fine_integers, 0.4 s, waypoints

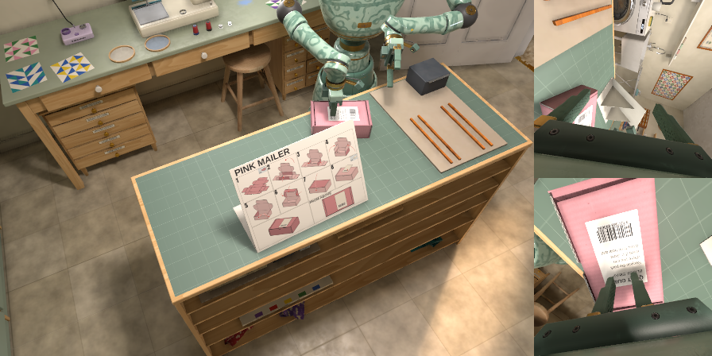R 601 -206 88, 0 1 -100, 100 -8 0, 28. L 557 13 192, 94 -16 -30, 30 -5 95, 110. Base. Camera 1715 -479 1220, -59 1 -81, 7 100 -4
60133,-20560,8800,-22977,-21269,-109,2793,55727,1329,19247,15223,12830,9392,10980,0,0,0

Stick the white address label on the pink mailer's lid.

60277,-17962,7999,-22948,-21248,-118,2793,55672,1349,19292,15217,12825,9396,11000,-11,10,0
